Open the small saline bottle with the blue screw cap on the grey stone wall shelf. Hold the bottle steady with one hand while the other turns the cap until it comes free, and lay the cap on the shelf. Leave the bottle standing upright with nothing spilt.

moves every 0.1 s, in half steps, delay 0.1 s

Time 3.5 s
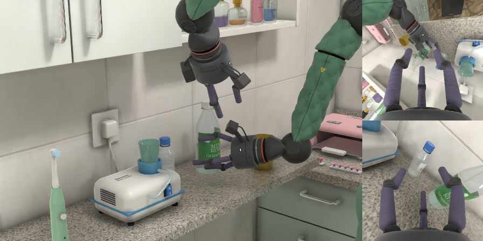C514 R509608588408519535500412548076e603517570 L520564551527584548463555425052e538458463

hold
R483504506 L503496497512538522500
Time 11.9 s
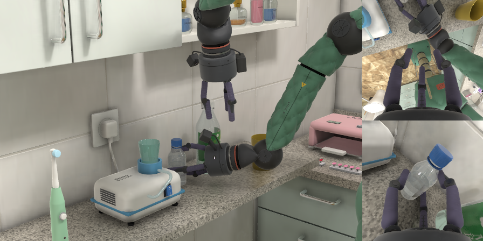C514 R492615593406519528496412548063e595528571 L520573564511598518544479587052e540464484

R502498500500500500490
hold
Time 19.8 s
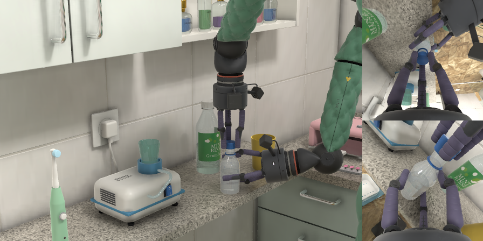C514 R525615577403519518491412547062e613521577 L526595575500600500591500459026e544484504

hold
L501484498
L495474497
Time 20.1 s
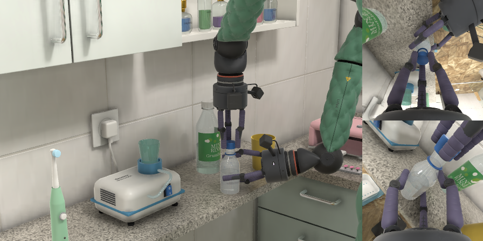C514 R525615577403519518492412547062e613521577 L526595575500600500591500459026e544484504

L467472502
L436482507
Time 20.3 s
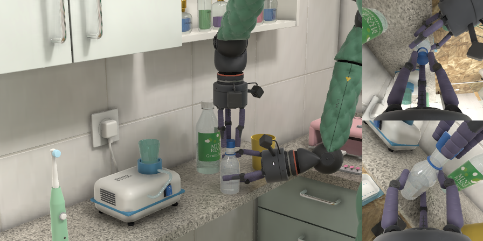C514 R525615577403519518492412547062e613521577 L526593575500600500591500459026e545484504

L406504513
L395528515
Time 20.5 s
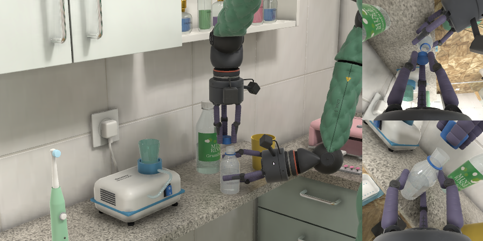C514 R525615577403519518492412547062e613522577 L522591575500600500591500459026e543484504

L412564511
L440594506
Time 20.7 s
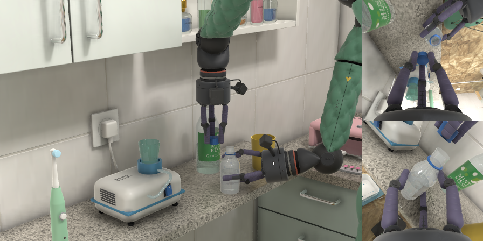C514 R525615577404519518491412547062e613521577 L514593577501600500591499459026e540488505

L470618503
L490624500
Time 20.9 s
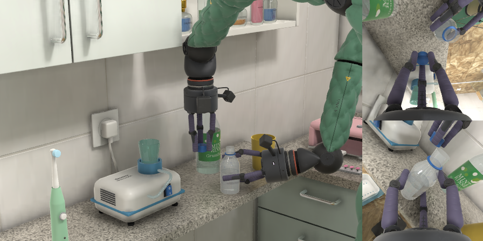C514 R525615577404519518491412547062e613521577 L507599578501600499591499459026e536494508

L500612498
L501592498
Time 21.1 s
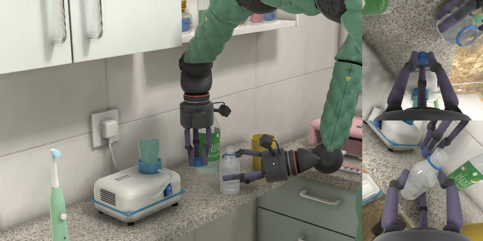C514 R525615577404519518491412547062e613521577 L506609578501600499591499459026e535501510

L501564498
L501542498
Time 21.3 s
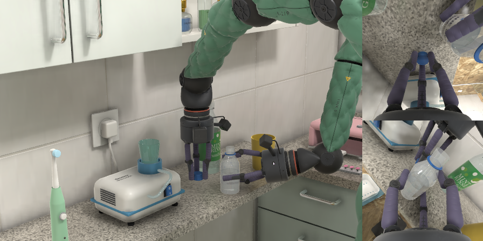C514 R525615577404519518491412547062e613521577 L506618578500600499591499459026e534507512

L501522498
hold
